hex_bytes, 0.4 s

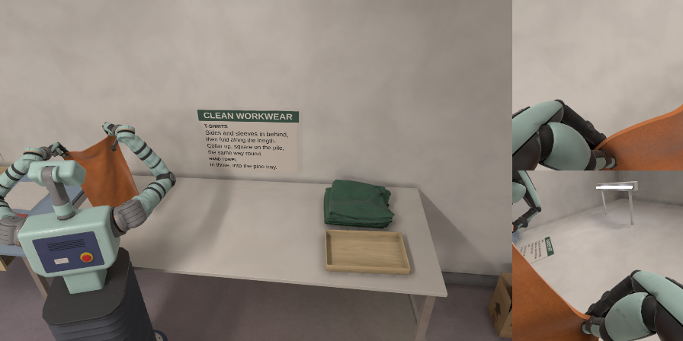R -764 871 1712, -34 68 65, -68 -65 34, 0, tips 14 36 105, 18 42 105, 3 40 106. L -979 948 1665, 35 81 47, 20 43 -88, 0, tips 13 -31 105, 18 -42 106, 3 -41 106. Base. Camera 1449, -3 55 83, 100 6 0

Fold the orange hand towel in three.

7E37E08509627C3AB2FFF8008008008008008008008008007ED7117318376548DAFFF800800800800800800800800800800800800
